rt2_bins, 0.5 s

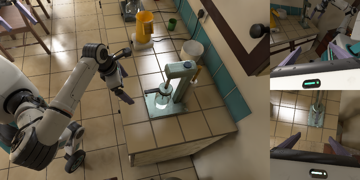R 349 -491 1088, 26 -27 -93, -71 -71 0, 128. L 311 63 1184, -7 -85 -52, -88 -19 43, 128. Camera 41 -712 1737, 42 25 -87, 55 -84 2

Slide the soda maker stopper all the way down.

1 128 128 128 128 128 128 0 128 128 128 128 128 128 0
